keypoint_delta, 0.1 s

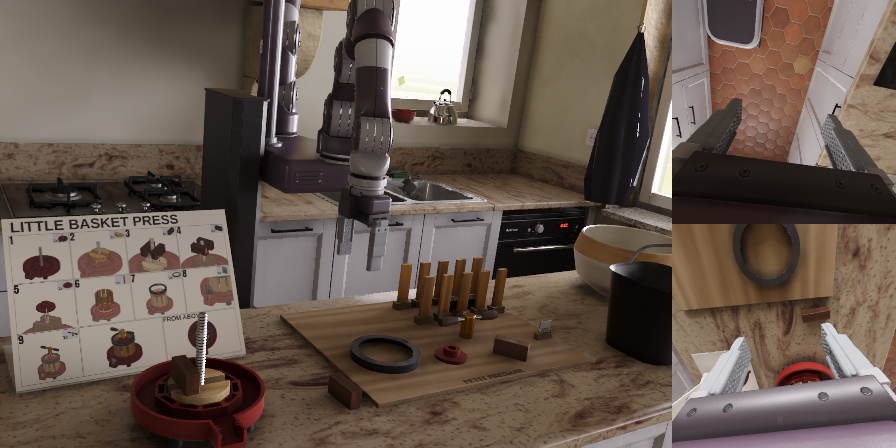R 79 377 1208, 0 100 1, 56 1 -83, 84. L -152 271 2209, 0 100 0, -51 0 86, 94. Base. Camera 623, 2 26 97, 100 -10 0

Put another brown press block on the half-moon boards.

R511532491481499491486498484 L499500501 B500500500
